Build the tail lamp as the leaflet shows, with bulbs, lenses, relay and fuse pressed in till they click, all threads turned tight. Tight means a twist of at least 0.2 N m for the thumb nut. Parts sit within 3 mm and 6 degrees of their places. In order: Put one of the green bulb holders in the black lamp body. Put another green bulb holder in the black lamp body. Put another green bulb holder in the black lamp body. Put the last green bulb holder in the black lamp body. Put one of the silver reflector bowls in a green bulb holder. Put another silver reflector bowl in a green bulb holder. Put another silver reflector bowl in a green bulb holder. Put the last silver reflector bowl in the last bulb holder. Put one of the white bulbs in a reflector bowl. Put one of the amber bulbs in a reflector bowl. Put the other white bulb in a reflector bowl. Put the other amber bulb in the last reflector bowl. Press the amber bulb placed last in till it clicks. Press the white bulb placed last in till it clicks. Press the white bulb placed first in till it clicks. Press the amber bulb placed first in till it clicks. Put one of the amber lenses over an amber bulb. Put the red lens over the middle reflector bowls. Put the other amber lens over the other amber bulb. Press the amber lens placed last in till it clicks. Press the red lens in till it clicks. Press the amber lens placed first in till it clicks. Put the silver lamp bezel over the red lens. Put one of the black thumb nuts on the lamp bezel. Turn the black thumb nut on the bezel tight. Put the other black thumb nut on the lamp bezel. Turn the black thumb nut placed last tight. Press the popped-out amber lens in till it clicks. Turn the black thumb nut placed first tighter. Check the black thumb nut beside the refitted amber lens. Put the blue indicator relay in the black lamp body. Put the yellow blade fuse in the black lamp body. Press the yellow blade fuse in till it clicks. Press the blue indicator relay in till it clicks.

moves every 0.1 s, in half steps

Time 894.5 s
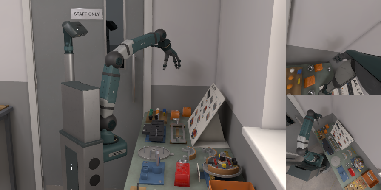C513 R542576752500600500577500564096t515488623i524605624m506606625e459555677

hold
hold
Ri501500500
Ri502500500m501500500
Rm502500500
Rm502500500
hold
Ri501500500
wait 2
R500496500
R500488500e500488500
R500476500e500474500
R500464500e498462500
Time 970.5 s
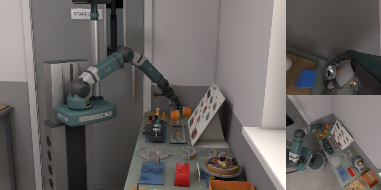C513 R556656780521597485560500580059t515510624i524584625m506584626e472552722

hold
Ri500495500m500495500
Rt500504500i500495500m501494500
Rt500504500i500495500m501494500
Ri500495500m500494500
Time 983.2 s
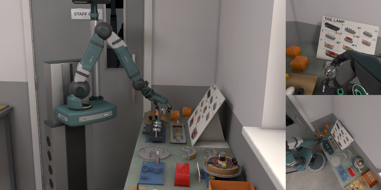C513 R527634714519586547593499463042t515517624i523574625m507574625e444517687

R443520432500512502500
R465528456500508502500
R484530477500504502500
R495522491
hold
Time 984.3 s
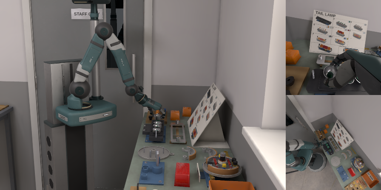C513 R521641705522586546590500457042t515517624i523574625m507574625e446517685

R502526500
R500526500
R500522500500500498500
hold
R500504500
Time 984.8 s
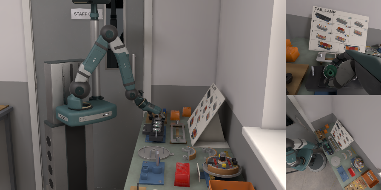C513 R521646705523585547590500456042t515517624i523574625m507573625e452520686

hold
hold
Rt500506499i500497499m499497499
Rt500502500i500499500m500499500
Rt500499500i500501500m500501500
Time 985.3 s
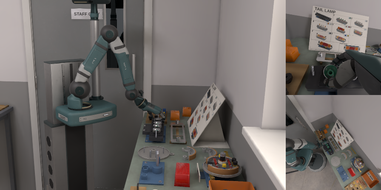C513 R521647705523585547590500456043t515516624i524574625m506573625e452520686

Rt500497500i500503500m501504500
Rt500495500i500505500m500505500
Rt500493500i500508500m500509500
Rt500496500i500506500m500506500
Rt500499500m500504500
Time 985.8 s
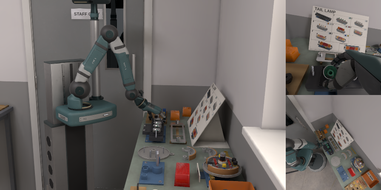C513 R521647705523585547590500456057t515510624i524582625m507582625e452520686

hold
R500492500
R500484500
R498482500
R498484500
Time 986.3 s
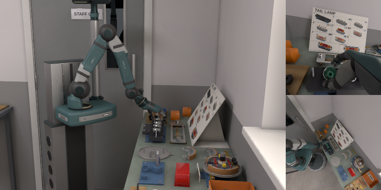C513 R521644705523585547590500456057t515511624i524583625m507583625e449519686

R500490500
hold
hold
hold
R499490504498496502500t500513500i500488500m500488500
R500480512494492501500
